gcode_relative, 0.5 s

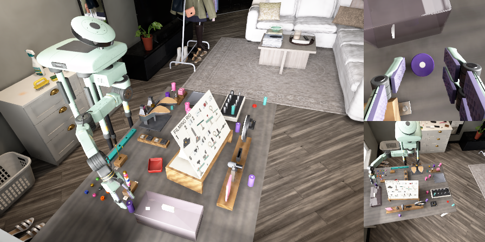R 630 -608 86, 49 -8 -87, -17 -99 0, 49. Base. Camera 1183 -1060 1063, -35 70 -62, 92 39 -6

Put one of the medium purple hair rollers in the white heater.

G91 G1 X10.7 Y-1.1 Z-36.8 A-0.3 B0.1 C0.1 S48.4
